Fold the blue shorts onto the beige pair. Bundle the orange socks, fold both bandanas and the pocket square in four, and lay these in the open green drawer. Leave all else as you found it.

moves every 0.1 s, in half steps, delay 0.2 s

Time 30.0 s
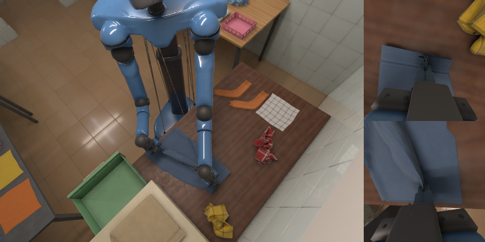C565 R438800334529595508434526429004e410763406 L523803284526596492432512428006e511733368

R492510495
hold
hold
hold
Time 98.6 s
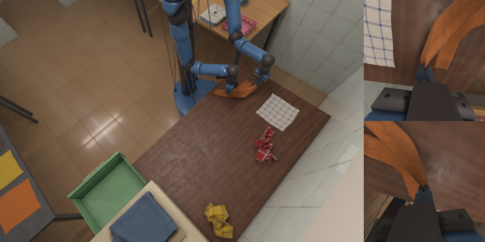C565 R555787436500600500479500402004e487747471 L610787452500600500430500571003e572741521

R491508509 L488508507
hold
R500500500
hold
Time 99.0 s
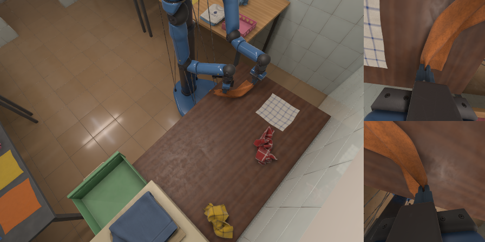C565 R552788438500600501479501402004e483748473 L607789454500600500430500571003e570742524

hold
hold
R496504504 L498504506
R495510510 L495510512
R491518519 L491516519
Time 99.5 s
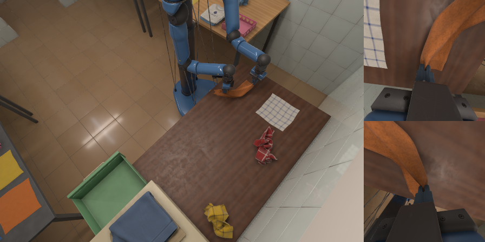C565 R552788438500600501479501402004e483748473 L607789454500600500430499571003e570742524

R488522523 L487522521
R486524525 L486524523
R488526523500502498500 L488524523
R490528523 L488526523
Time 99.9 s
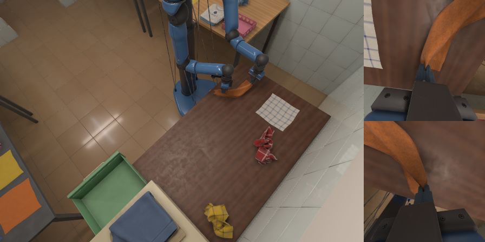C565 R550793442500600501479500402004e478748475 L605793458500600500430499571003e568744529

R489526521 L489528521
R487528521 L489528519498500498500
R489528519 L489528521
R493522515 L491522517
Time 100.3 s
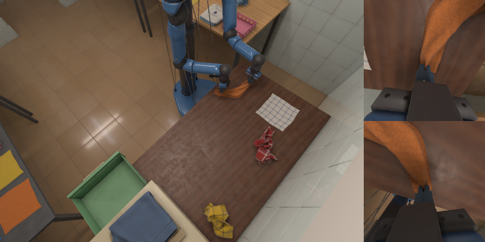C565 R548799447500600500478500402004e473747477 L602799463500600500430500571003e565746534

R495516510 L495516510
R498510504 L498508504
hold
hold
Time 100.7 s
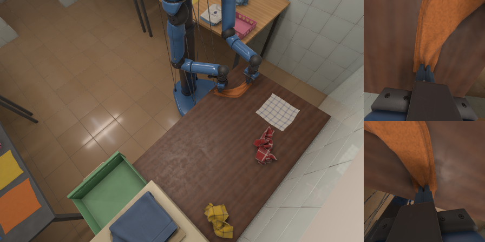C565 R546803450500600500478501402004e471747477 L601803466500600499430501571003e563746537

hold
R500498500498500500516 L500500498502500502516
R498498500498500502536 L500500498502500502536
hold
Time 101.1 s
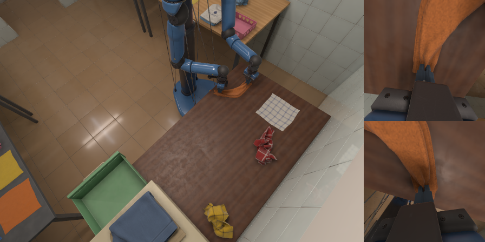C565 R546803450500600500478500402004e471747477 L601803466500600500430500571003e564746536

L500500500
hold
hold
hold
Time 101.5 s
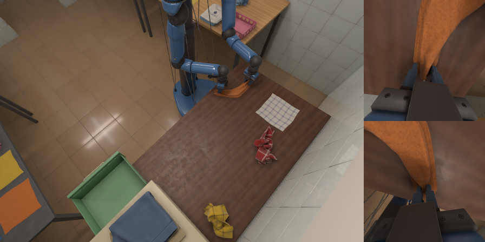C565 R546803450500600500478500402027e471747477 L601803466500600501430499571039e564746536

R500498502498498500516 L500500500500500500516
hold
R500500500500500500500
hold
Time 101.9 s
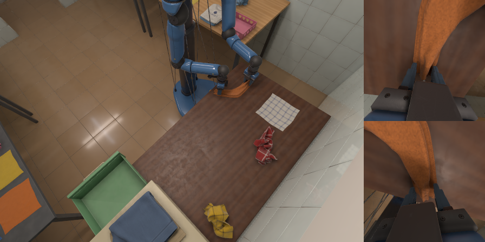C565 R546803450499600499479499402056e471747477 L601803466500600501430499571039e564746536

hold
hold
hold
R500498500 L500498500
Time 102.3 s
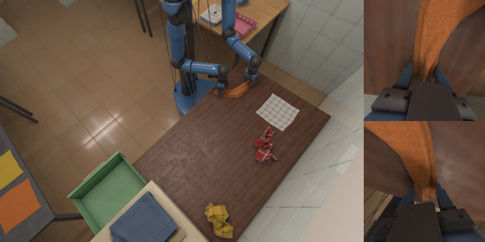C565 R546803450499600499479499402056e471747477 L601803466500600500430499571055e564746536

R500496500 L500496500
hold
hold
hold
hold
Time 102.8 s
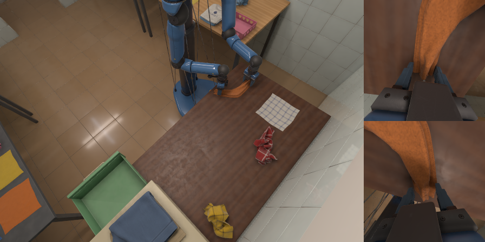C565 R546803449499600499479499402056e471747477 L601803466500600500430499571055e564746536

hold
hold
R500500498
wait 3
R500488500500500498500 L500486500
R500474500500500496500 L500472500
R502458500500500494500 L502458502
R506450498500500494500 L504450504498498498500
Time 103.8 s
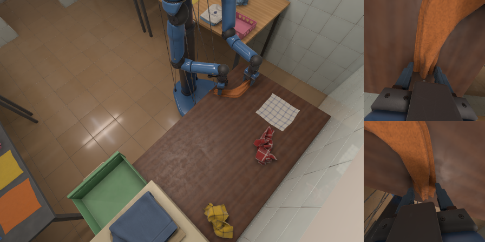C565 R546800449501600499479499402056e471747478 L601800465500600500430499571055e564746536

R519452491499494490500 L514450505493494492500
R531458484499488488500 L525458508491492489500
R541464479499486490500 L533466512489492489500
R542470477499488490500 L535472514491492491500
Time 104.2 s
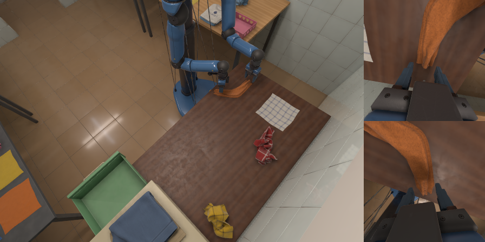C565 R550790447508600499483500401056e473747477 L604790467505600496428506569055e563746538

R537478479499492492500 L531480512493494492500
R525486486498494496500 L521486509496496494500
R514492493 L510492505
hold
